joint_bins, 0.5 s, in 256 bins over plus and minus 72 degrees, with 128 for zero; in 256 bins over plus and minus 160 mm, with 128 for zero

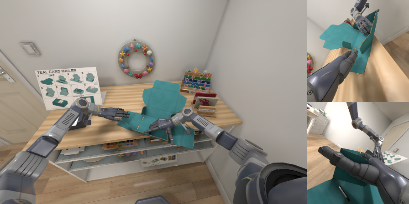R joints 47 54 -87 62 125 -70 -95, 479 -92 814, -5 48 -88, -1 88 48, 83, tips 123 19 42, 26 140 101, 4 93 125, -13 91 122, -32 92 108. L joints 36 63 -70 51 98 -71 -77, 597 178 843, 6 -9 -99, -19 98 -10, 30, tips 56 -104 74, 27 -143 97, 4 -153 102, -17 -143 100, -40 -123 85. Torso joints 562. Base. Camera 116 -13 1431, 73 -11 -67, -15 -99 0

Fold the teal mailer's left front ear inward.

128 128 128 129 128 128 128 221 128 128 128 128 128 128 130 132 128 128 128 128 128 128 128 115 125 129 107 132 135 114 79 128 128 128 128 128 128 128 128 128 128 129 129 128 128 128 128 128 128 128
